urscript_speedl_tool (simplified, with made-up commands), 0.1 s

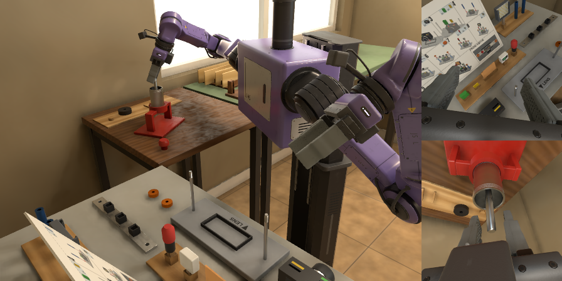R -238 370 1302, -43 90 4, -8 0 -100, 36. L 140 283 514, -79 60 -12, 10 32 94, 94. Base. Camera 577, -2 44 90, 100 4 0

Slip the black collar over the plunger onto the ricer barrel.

right: speedl(in_tool([-0.088, -0.033, -0.100, -0.03, 0.08, -0.27]), a=5)
right: rq_move(156)
left: speedl(in_tool([0.000, 0.000, 0.000, 0.00, 0.00, 0.00]), a=5)
left: rq_move(0)
set_base([0.000, 0.000, 0.00])
